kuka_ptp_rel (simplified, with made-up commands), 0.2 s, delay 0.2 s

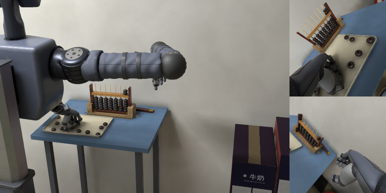R joints 112 84 -118 113 -99 47 -166, 497 -380 1077, 0 0 -100, 95 30 0, 33, tips 15 23 125, 21 71 125, 4 71 126, -12 72 122, -28 73 109. L joints 57 27 -107 116 10 -72 87, 384 9 849, 1 0 -100, -93 37 -1, 14, tips 18 -26 106, 18 -67 107, 7 -43 74, -10 -41 66, -21 -39 60. Torso joints 796. Camera -1049 -842 1707, 87 29 -39, 31 -95 -2

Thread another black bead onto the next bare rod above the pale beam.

R: PTP_REL {A1 -0.02, A2 -0.05, A3 -0.01, A4 -0.07, A5 0.04, A6 -0.02, A7 -0.03}
R: GRIP(33.2)
L: PTP_REL {A1 -0.04, A2 -0.15, A3 0.04, A4 -0.17, A5 0.04, A6 0.01, A7 -0.02}
L: GRIP(8.7)
L: SET_thumb({thumb_x -0.3, thumb_y 2.1, thumb_z -0.5})
L: SET_index({index_x -0.1, index_y 0.3, index_z -1.3})
L: SET_little({little_x -0.2, little_y -0.1, little_z -1.0})
